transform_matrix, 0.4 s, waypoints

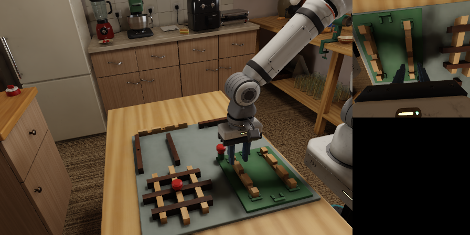R 488 3 71, 0 0 -100, 100 1 0, 32. Base. Camera 744 516 554, -14 -85 -51, -97 21 -9
matrix: -0.005 1.000 -0.002 0.488 1.000 0.005 -0.001 0.003 -0.001 -0.002 -1.000 0.071; gripper: 0.032
base: 0.000 0.000 0.000

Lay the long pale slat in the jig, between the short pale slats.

matrix: 0.292 0.956 0.001 0.522 0.956 -0.292 -0.001 -0.066 -0.001 0.001 -1.000 0.097
